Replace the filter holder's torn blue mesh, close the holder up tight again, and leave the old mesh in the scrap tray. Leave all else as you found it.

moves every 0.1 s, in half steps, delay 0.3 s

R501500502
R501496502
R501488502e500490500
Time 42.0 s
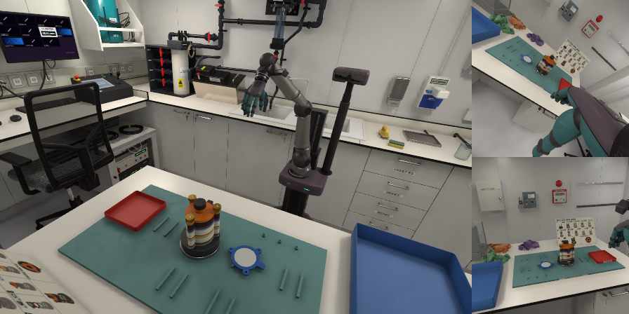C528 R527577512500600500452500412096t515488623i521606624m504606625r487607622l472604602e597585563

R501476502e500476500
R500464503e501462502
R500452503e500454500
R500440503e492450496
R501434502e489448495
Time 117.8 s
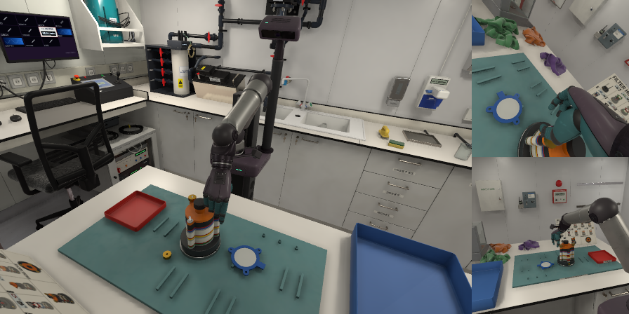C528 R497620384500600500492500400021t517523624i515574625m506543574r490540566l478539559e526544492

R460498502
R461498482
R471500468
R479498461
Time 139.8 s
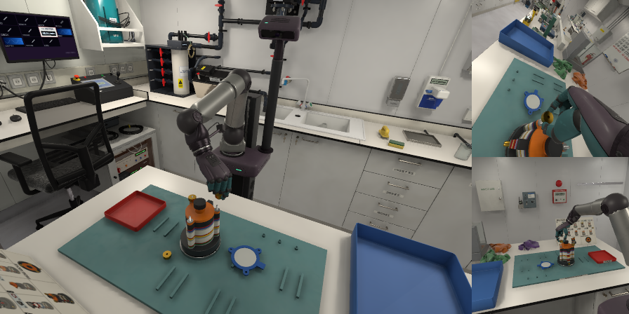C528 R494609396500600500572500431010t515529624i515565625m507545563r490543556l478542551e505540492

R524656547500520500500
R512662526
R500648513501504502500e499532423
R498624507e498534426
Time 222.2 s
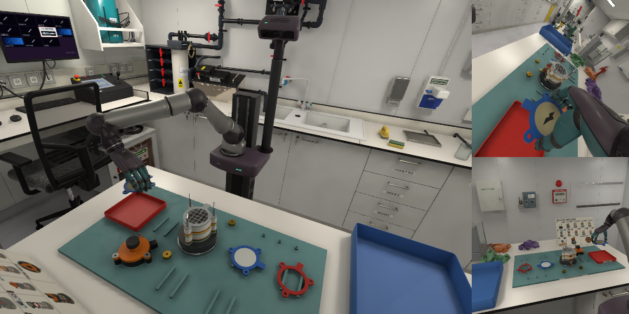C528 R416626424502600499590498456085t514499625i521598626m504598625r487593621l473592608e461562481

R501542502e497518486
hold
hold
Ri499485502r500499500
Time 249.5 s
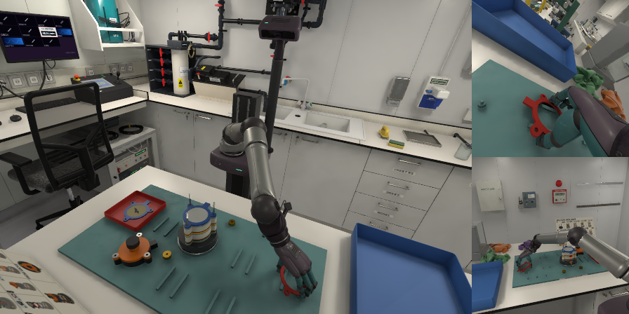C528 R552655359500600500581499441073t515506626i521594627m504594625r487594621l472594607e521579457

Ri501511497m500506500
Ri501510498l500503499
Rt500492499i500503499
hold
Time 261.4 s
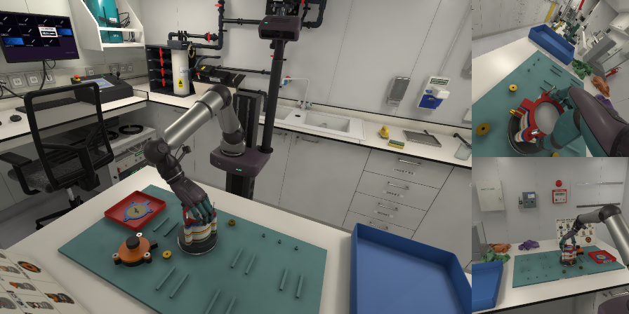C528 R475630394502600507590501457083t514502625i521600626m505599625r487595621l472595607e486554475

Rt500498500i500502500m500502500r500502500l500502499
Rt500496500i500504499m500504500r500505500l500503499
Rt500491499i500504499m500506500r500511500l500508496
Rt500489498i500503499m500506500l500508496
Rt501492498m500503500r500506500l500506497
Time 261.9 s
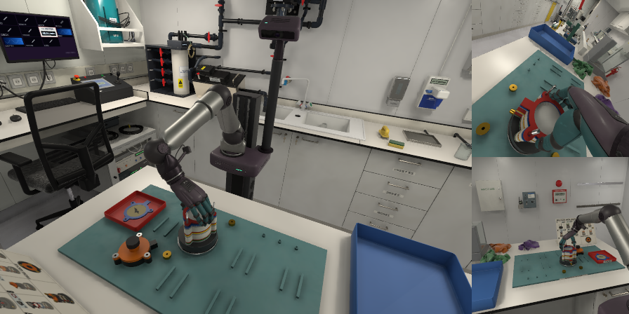C528 R475630394502600507590502457087t514499625i521601625m504601625r487596621l472595607e486555475

hold
hold
hold
hold
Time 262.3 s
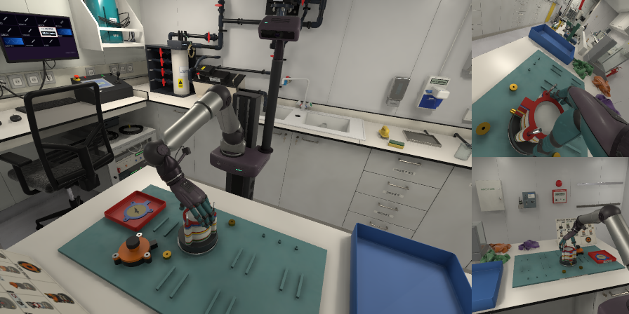C528 R475631395502600507590501457096t515488623i521605624m504607625r487606622l472603603e485555475

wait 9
R499492503
R499480503498502501500e510494503
R501458504494502502500
R502434506491502504500
R502424506489502504500
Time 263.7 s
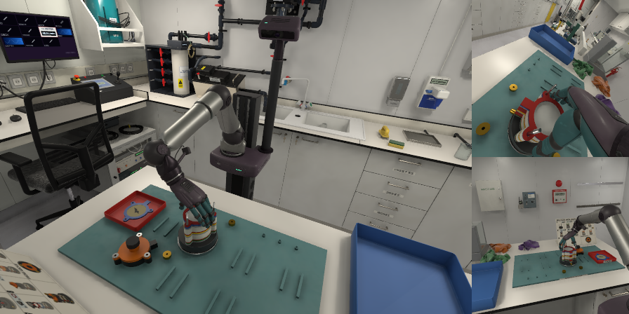C528 R475630394502600507590501457096t515488623i521606624m504607625r487607622l472604603e485555475

R501432504
R501452504494500500500
hold
hold
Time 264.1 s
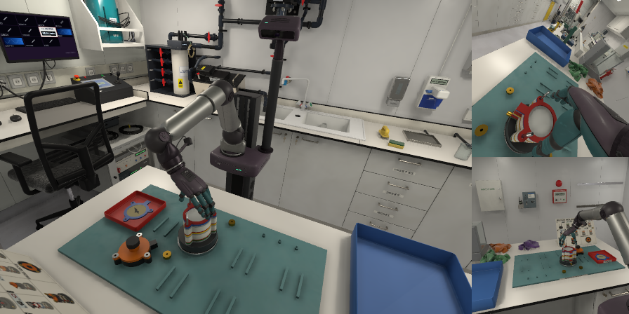C528 R475620395500600502590501456096t515488623i521606624m504607625r487607622l472604603e488551478

hold
hold
R499498503
hold
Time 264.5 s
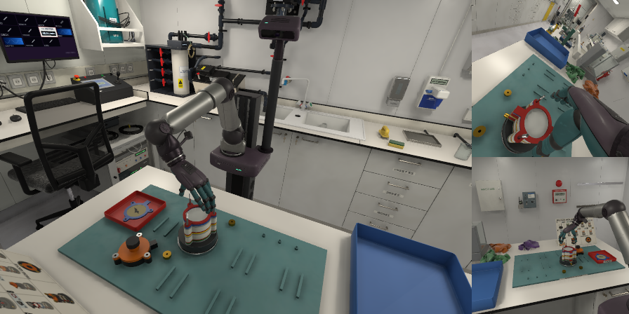C528 R475616395500600500590500456096t515488623i521606624m504607625r487607622l472604603e488549480

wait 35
R499480503
R492464501500504500500
R459456488500514500500
R419462473501526502500
R379490458501538502500
R354518448498546501500
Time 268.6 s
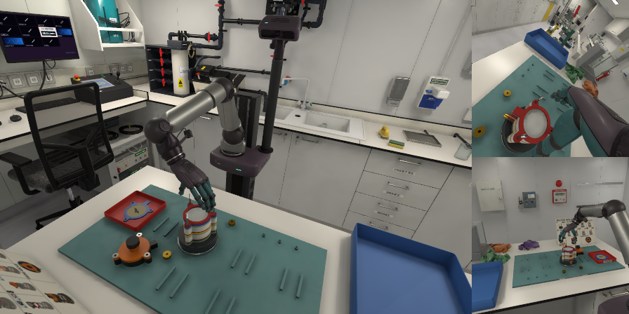C528 R475614394501600500590500455096t515488623i521606624m504607625r487607622l472604603e488549481

R342542444498550501500
R342558444498550501500
R357584449498544501500e426600451
R379612456498538501500e436600456
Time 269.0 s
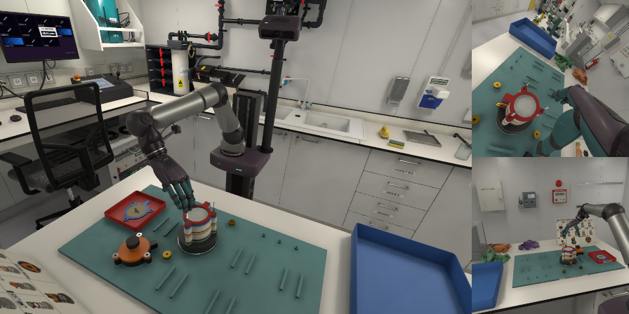C528 R459611388500600501580501440096t515488623i521606624m504607625r487607622l472604603e481555476

R414636470498526501500e457584465
R449642483499516503500
R476622494499508503500
R494590500
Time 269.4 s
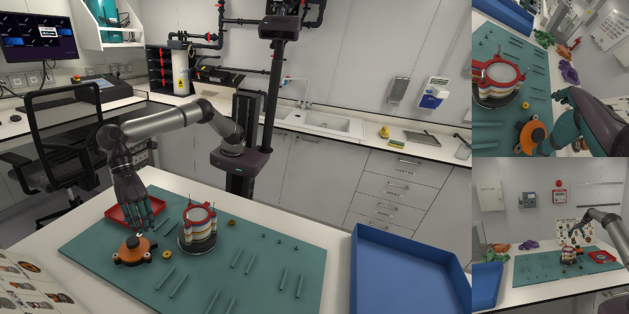C528 R435623379500600500562500421096t515488623i521606624m504607625r487607622l472604603e468570469

R499550503
hold
hold
R501502502
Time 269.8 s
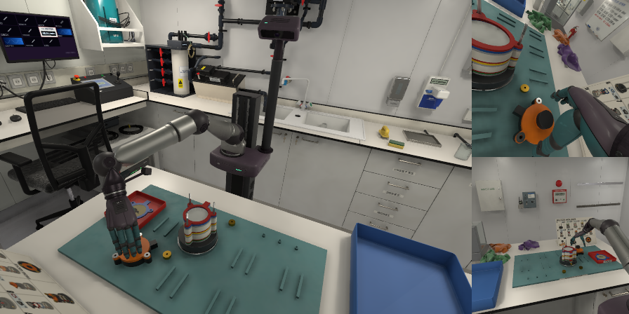C528 R428644377500600500556501417096t515488623i521606624m504607625r487607622l472604603e465578465

hold
hold
hold
hold
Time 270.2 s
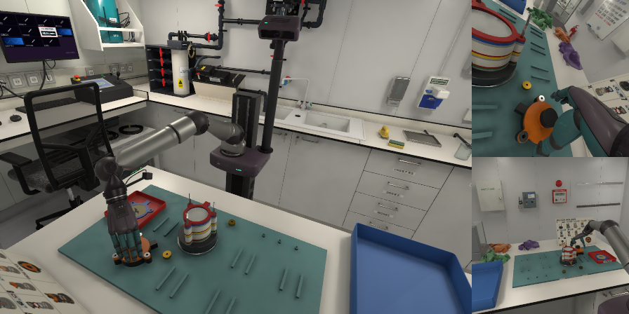C528 R428647377499600500556501417096t515488623i521606624m504607625r487607622l472604603e465578465

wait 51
R500512504499500498500
R498526505499502496500
R498536507
R500534504
R501522504
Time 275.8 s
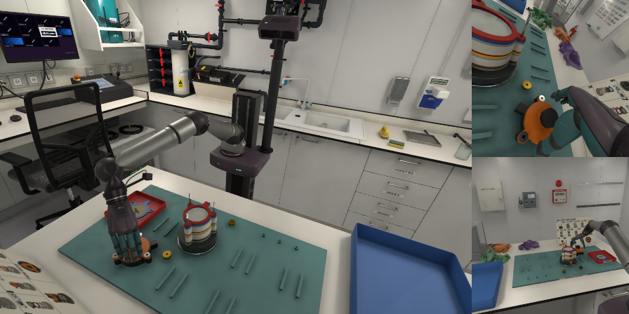C528 R428648377500600500556500417096t515488623i521606624m504607625r487607622l472604603e465579465

hold
hold
Rt500510502i500495501m500494500r500495500l500496502
hold
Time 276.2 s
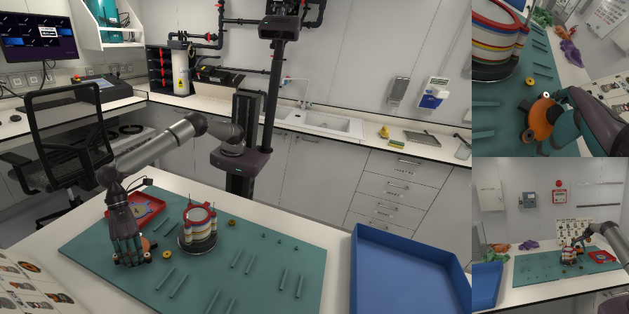C528 R428653377501600500555499417096t515488623i521606624m504607625r487607622l472604603e464580465

Ri500495501r500495500l500496502
Rt499501500i500504499m500495500r500495500l499499501
Rm500495500r500495500l499500500
Rt500507501i500501500m500499500r500497500
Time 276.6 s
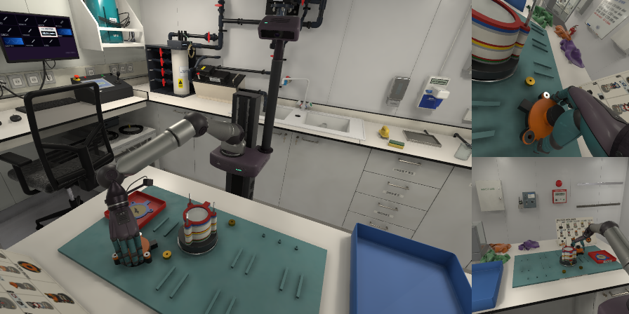C528 R428653377501600500555499417091t516495624i521600626m504602625r487602622l473598606e464580465

Rt500514502i500495501m500498500l500501500
Rt500519502i500491502m500497501
Rm500494501
Ri499492502m500491501r500498500l500499500
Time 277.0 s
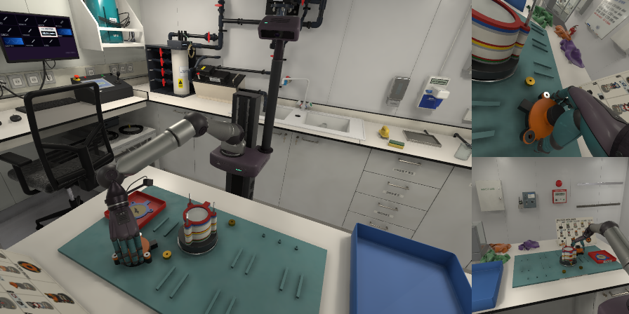C528 R428654377501600500555499417089t515497625i521602625m504600625r487598622l472597606e464580465

Rm500491500
Ri499491502
hold
hold
hold
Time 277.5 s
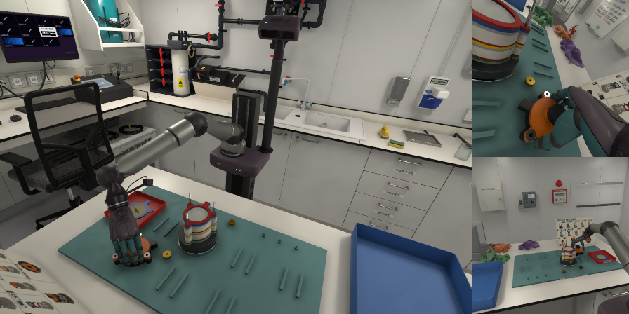C528 R428653377501600500555499417086t515500625i521601626m504600625r487596622l473594607e464580465

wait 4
R501498502500498500500
R503498501
R503498501500496500500
R504498500
hold
hold
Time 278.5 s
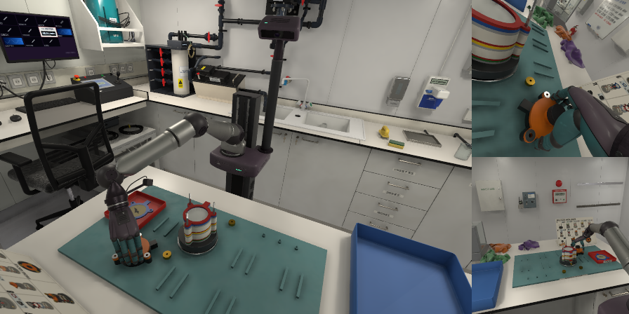C528 R428653377501600500556499417086t515499625i521600626m504600625r487596622l473593608e464581465

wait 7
R503500503498500501500
hold
hold
R501500504
